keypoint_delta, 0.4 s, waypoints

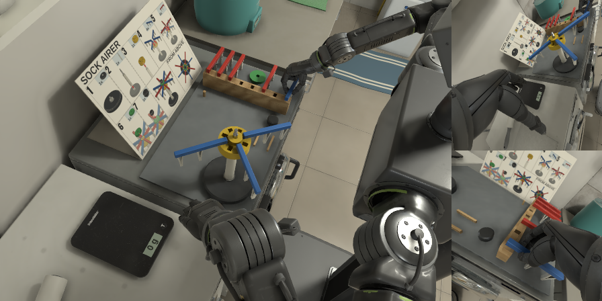R 265 858 805, -10 97 -23, -92 0 39, 8, tips 13 28 104, 20 49 105, 6 48 105, -8 34 53, -18 33 48. L 21 595 219, 4 100 -8, 50 -8 -86, 81, tips 13 10 103, 18 -89 104, 3 -90 105, -11 -90 102, -24 -88 86. Base. Camera 939, 6 83 55, 100 -7 0

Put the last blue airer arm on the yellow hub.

R495455499494499502508499496t501513496i498492497m499494497r500500497l500500497 L500500500t500500500 B500500500
